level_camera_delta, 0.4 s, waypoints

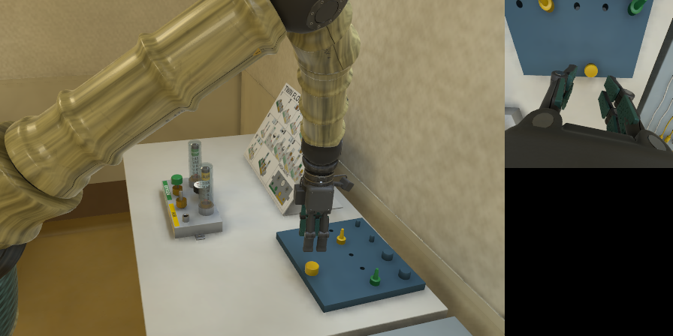R 154 625 895, 0 100 0, 6 0 -100, 50. Base. Camera 743, 1 45 89, 100 -3 0

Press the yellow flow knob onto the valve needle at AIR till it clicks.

R504530497500500500500 B500500500
